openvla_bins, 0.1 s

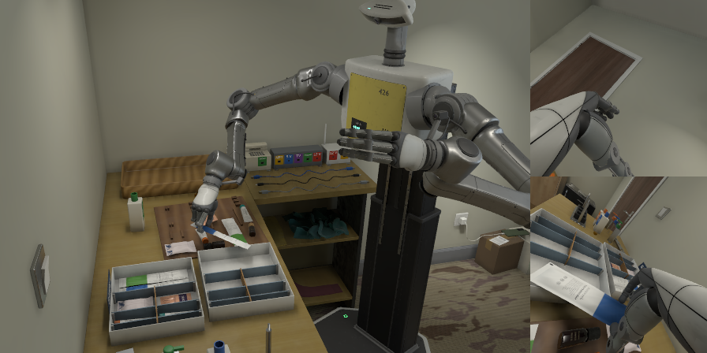R -204 178 1613, -14 93 33, -30 27 -91, 24, tips 15 22 122, 17 76 124, 7 48 71, -11 46 63. L 169 -75 942, -94 -13 30, 31 -4 95, 104, tips 9 10 133, 25 -112 135, 7 -113 135, -11 -113 131. Base. Camera 930, 1 -91 -41

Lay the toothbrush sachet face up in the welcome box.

137 133 112 132 110 122 22 128 127 128 128 128 128 128 128 128 128 128 128 128 128 128 128 128 128 255 128 128 128 128 128 128 128 128 128 128 128 128 128 128 128
